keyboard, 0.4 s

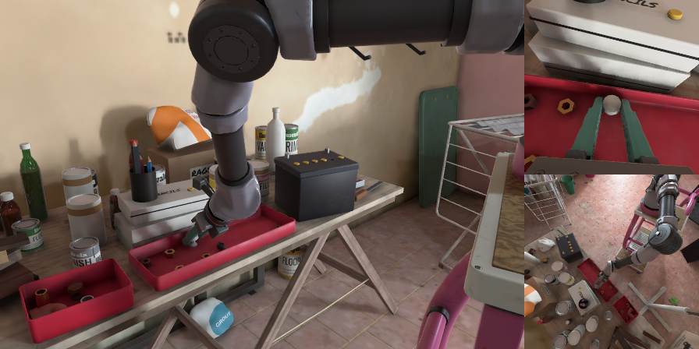R -169 477 871, -50 71 51, 71 -1 70, 27. Camera 502, 0 34 94, 100 0 0

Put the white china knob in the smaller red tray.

> d19 r36 s23 x6
